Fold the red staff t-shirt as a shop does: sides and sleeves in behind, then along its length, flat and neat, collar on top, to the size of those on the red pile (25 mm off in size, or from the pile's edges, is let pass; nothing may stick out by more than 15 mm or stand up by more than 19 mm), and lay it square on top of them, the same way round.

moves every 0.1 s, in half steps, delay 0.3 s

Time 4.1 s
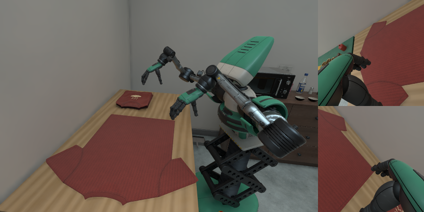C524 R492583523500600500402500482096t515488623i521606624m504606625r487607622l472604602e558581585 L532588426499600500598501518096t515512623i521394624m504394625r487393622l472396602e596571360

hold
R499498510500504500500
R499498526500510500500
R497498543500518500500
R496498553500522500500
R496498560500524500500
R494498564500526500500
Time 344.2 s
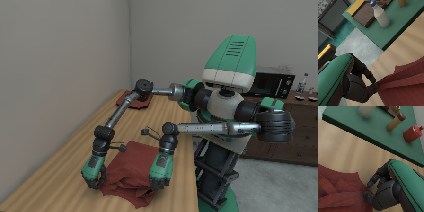C524 R445652379506599514458516410004t515533623i516559624m506544574r490540566l478539559e481577470 L502634364500600499535501594000t515462623i517447624m507455562r490457556l478458551e592565366

Rm500500497r500500497l501500497
R502498501i500496499m500500497r500500497
R502498501t500505499m500500497r500500497
Ri500496499m500500497r500500497l500500498
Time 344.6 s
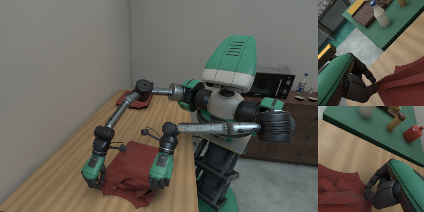C524 R445653379506599514459516410000t516538622i517553623m506544570r490540563l479539557e481577470 L502634364500600499535501594000t515462623i517447624m507455562r490457556l478458551e592565366

R500500503m500500497l500500498
Rt501507498i501495498m500500497r500501497
R502498501i501494498m500500497l500501498
R502498501
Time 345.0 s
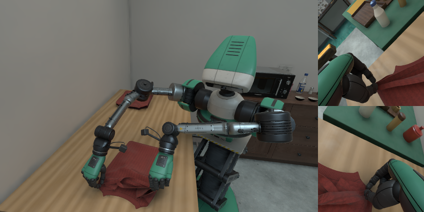C524 R445653379506599514459516410000t516537623i517553623m506544567r491540560l479539554e481577470 L502634364500600499535501594000t515462623i517447624m507455562r490457556l478458551e592565366

Rm500501498r499501499
Rr499501499l500501499
hold
Rr500501499
Rr500501499l500501500
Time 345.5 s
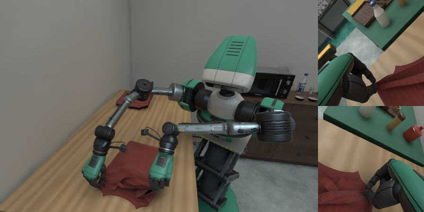C524 R445652380506599514459516410000t516537623i517552624m507545563r490542557l479540551e481577471 L502634364500600499535501594000t515462623i517447624m507455562r490457556l478458551e592565366

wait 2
R500494500500498500500
R500488503500496500500 L499500502503500500500
R500484503501496498500 L499500502504500498500
R500482503501496498500 L500500500505500497500
R499482502501494498500 L500500500505500497500
R497480503500494500500 L498500499507500498500
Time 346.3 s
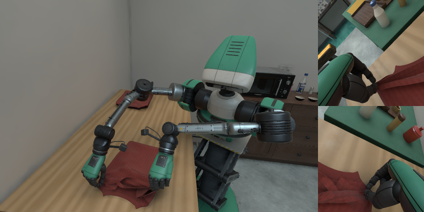C524 R445652380506599515460516410000t516537623i517552624m507545563r490543556l478542551e481577471 L502634364500600500535500594000t515462623i517447624m507455562r490457556l478458551e592565366

R496478505501494498500 L497500500507500498500
R496476505501494498500 L497500500507500498500
R496478505 L497500500504500498500
R495478506500496500500 L498500499505500497500
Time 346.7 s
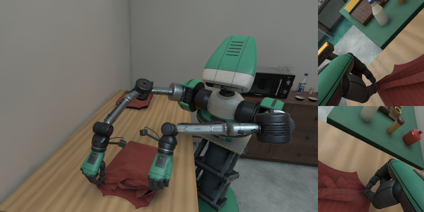C524 R445648380506599515463517409000t516537623i517552624m507545563r490543556l478542551e481576472 L502634364502600504535496594000t515462623i517447624m507455562r490457556l478458551e592566366

R495478506500496500500 L499500502507502498500
R495478506 L497500500507500498500
R495478506500498500500 L498502499507500498500
R492480506 L498502499505500497500
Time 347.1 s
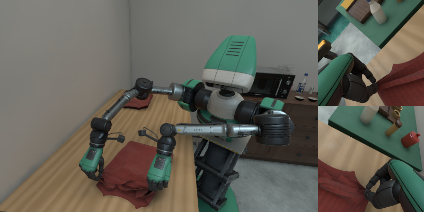C524 R444644381506598516466517408000t516537623i517552624m507545563r490543556l478542551e481576473 L502635364503600508535491593000t515462623i517447624m507455562r490457556l478458551e591567366

R491482508500498500500 L498500499504500498500
R492484506 L499498502504500498500
R493484505500498500500e503490500 L499500502504500498500
R495488503 L499500502504500498500
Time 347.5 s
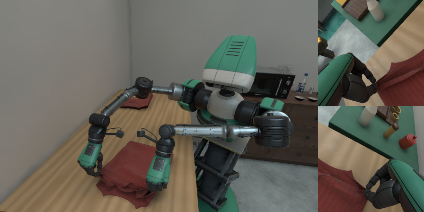C524 R442639382506598516468517407000t516537623i517552624m507545563r490543556l478542551e481575474 L501635364505599513535486593000t515462623i517447624m507455562r490457556l478458551e591568366

R497492503
hold
hold
hold
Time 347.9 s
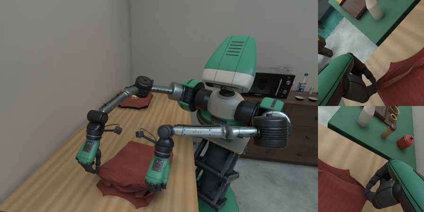C524 R440636383506598516469517407000t516537623i517552624m507545563r490543556l478542551e481573474 L501635364506599516535483592000t515462623i517447624m507455562r490457556l478458551e590569366

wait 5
R500504500 L501504498503500500500
R500508497503500500500 L500508497
R498514496506500500500 L498512496504500498500
R498516496507500498500 L498514496505500497500
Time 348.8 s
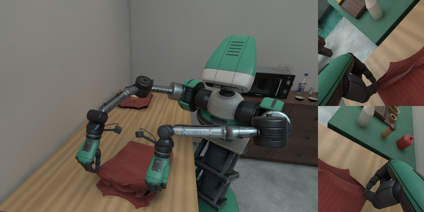C524 R440636384506598516469517407000t516537623i517552624m507545563r490543556l478542551e481573474 L501635364506598516535483592000t515462623i517447624m507455562r490457556l478458551e590569366

R498518496507500498500 L498516496507500498500
R498516496506500500500 L498518496507500498500
R501518496507500498500 L498520496507500498500
R500520497507500498500 L498520496507500498500
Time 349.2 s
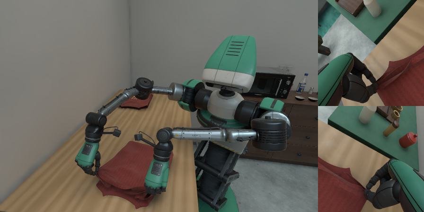C524 R440639383507598520469521407000t516537623i517552624m507545563r490543556l478542551e481575471 L501638363508598520534479592000t515462623i517447624m507455562r490457556l478458551e590571365

R498520496507500498500 L498520496507500498500
R497522497507500498500 L500520497507500498500
R498520496507500498500 L498520499507500498500
R500518497507500498500 L500518497507500498500
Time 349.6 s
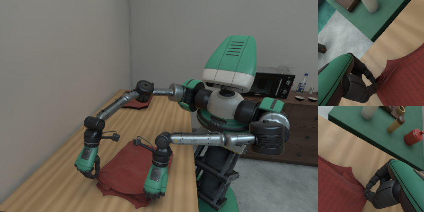C524 R440643383508597525469526408000t516537623i517552624m507545563r490543556l478542551e483577466 L500642363509596525534474590000t515462623i517447624m507455562r490457556l478458551e589574365

R501516496506500500500 L498516499505500497500
R500516497504500498500 L500516497504500498500
R500514497504500498500 L500514500504500498500
R498510499504500498500 L500510500
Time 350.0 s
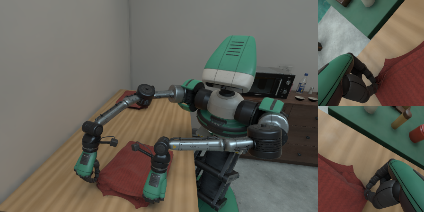C524 R440648382510595529470531410000t516537623i517552624m507545563r490543556l478542551e484581461 L500646362511595529534469589000t515462623i517447624m507455562r490457556l478458551e588578365

R500506500 L500506500
hold
hold
hold
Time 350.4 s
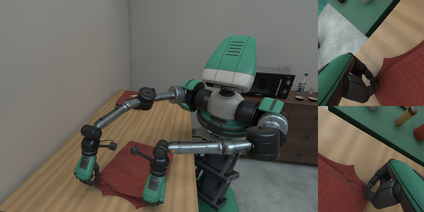C524 R440650382511594532470534411000t516537623i517552624m507545563r490543556l478542551e486584457 L500649362512594532533466588000t515462623i517447624m507455562r490457556l478458551e587580365

L497500503
R500500500 L495500503
L492500503
L492500503
L493500502
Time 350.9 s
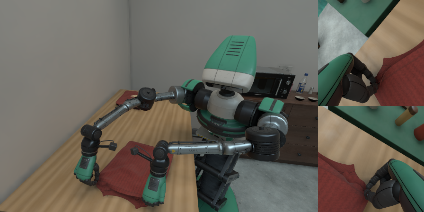C524 R440651382511594532470534411000t516537623i517552624m507545563r490543556l478542551e486584457 L500649362512594531533466588000t515462623i517447624m507455562r490457556l478458551e587580365

R501500498 L496500502
R500498497 L497500500
R500498497t500507498 L497498497
R498496496t500505499i500497499m500500502r500499502l500499501 L498496496t500496499i500503499m500500502r500501502l500501501
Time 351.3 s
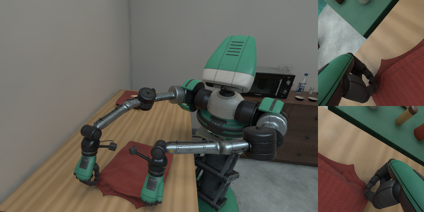C524 R439651382511594532470534411000t516537623i517552624m507545563r490543556l478542551e486584457 L498650363512594531533466588000t515462623i517447624m507455562r490457556l478458551e586581366

R498496496t499499500i499504501m500499504r500498506l501499503 L498496496t500502501i499496501m500501507r500501504l501502506
R498496496t500495501i499509502m500497508l501497506 L498496496t500506502i499492502m500500507r500502508
R498496496t500494501i499509501m500499509l501498507 L498496496t500507502i499491502m500501509r500501505l501502507
R500496494t500492501i499509501r500500502 L500496497t500508501i499492501
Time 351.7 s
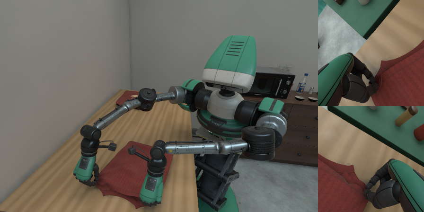C524 R439651381511594532470534411000t516537623i517552624m507545563r490542556l478542551e487585456 L498650362512594531533466588000t515462623i517447624m507455563r490458556l478458551e585581367

R500494494t499497500i499504500r500500502 L500496494t500503500i499497500r500500502
R498490496496500502500t499496500i499504500m500500502r500500502l500500502 L501490493499500502500t500504500i499496500m500500502e503488500
R498486496493500502500t500498500r500500502l500500501 L501486493495500503500t500501500i500499500r500500502l500500501
R497484497492500503500t500496500i500504500r500500502 L501484493492500503500t500504500i500496500r500500502
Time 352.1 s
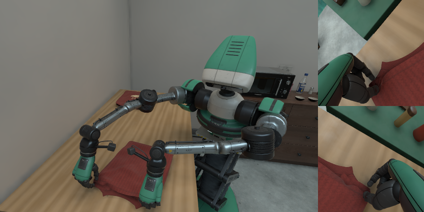C524 R439650380511594532470534411006t515532624i516562625m507543573r490541562l479539558e488585454 L497649361512594531533466588006t515468624i516438626m507456573r490459563l479461558e585581367

R497486495492500503500r500500502 L501486493492500503500t500502500i500498500
R495486496492500503500t500496500i500504500 L501486490492500503500t500505500i500495500
R497484495489500504500 L501484493489500504500t500502500i500498500
R500478500486498504500t501497500i500503500 L503478500488504505500t500504500i500497500
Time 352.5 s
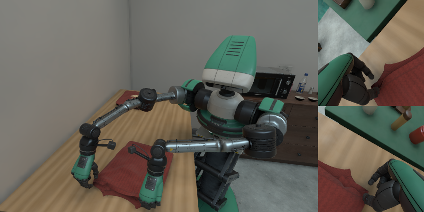C524 R439648379509595529470530410011t515528624i515565625m507543575r490541565l479539560e487584456 L497647360510595528534470589010t515471624i515435626m507456575r490460565l478461560e586579367

R503472508486496504500e481472549 L502472507486506507500t500502500
R505468512483494504500t500498500e480470554 L502470513485506505500t500503500i500498500
R506468511483492504500t500498500i500502500 L502470513483508507500i500498500
R506468511483492504500 L502472513483508507500
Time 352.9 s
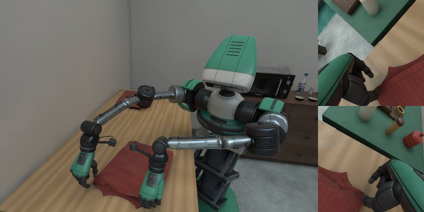C524 R438645378507597522469523408017t515525624i515569625m507543575r490541566l479539560e485581461 L497644358508597521535477591016t515475624i515432626m507456575r490460566l478461560e587576366

R506468511483492504500t500498500 L504472511485506508500t500502500i499498500
R504468511483492504500 L504470511486506507500
R505470510483494504500 L504470511485508505500i500499500
R505480507490496502500 L501482508
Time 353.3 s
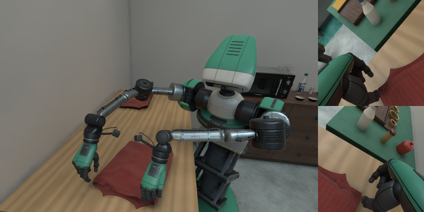C524 R439638379503599511474511404020t515522624i515571625m507543575r490541566l479539560e481576472 L497638360504599510541489591019t515477624i515429626m507456575r490460566l478461560e589570366

L500494503496502502500
L500500500
hold
hold
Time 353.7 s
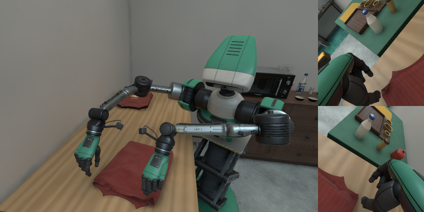C524 R439632381500600500478500403021t515521624i515572625m507543575r490541566l479539560e479575480 L498632362500600500545499589021t515479624i515428626m507456575r490460566l478461560e591566366

hold
hold
L500498500
hold
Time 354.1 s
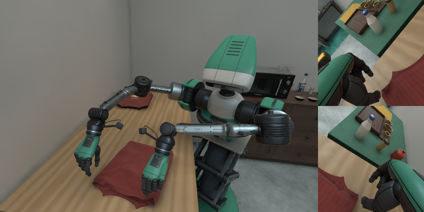C524 R439632381500600500478500402021t515521624i515572625m507543575r490541566l479539560e479575480 L498632362500600500545500589022t515479624i515428626m507456575r490460566l478461560e591566366

hold
R500500500503500500500 L503498500504498498500
R498502499506502500500 L505500497508498497500t500499500
R497506497510504498500t500504500i500496500m500500499l500500499 L505502494512498495500
R497508497511504496500t500502500i500499500m499500500l501500500 L507506492514498493500i500501500
R497510497511504496500t500504500i500497500m500500499 L505508491514496493500t500499500
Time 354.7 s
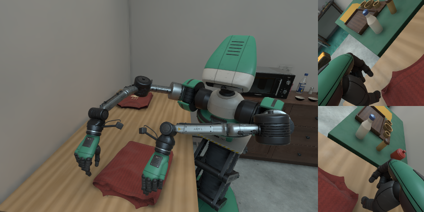C524 R439632381500600501478501402021t515521624i515572625m507543575r490541566l479539560e479575480 L498632362500600501545499589022t515479624i515428626m507456575r490460566l478461560e591567366

R500514497514504496500t500501500i499500500m499500500 L504510493515496492500t500498500i499502500
R498518499514504496500t500502500i500497500 L505512494518496492500t500496499i500505499m500500499l501500499e494510500
R498520496514504496500t500500501i500499500m500500501 L505516494518496492500t500499500i500502500m499500500l501500500
R497520497514504496500t500503500i500497500m501500500 L505520494518496492500t500497500i500504499
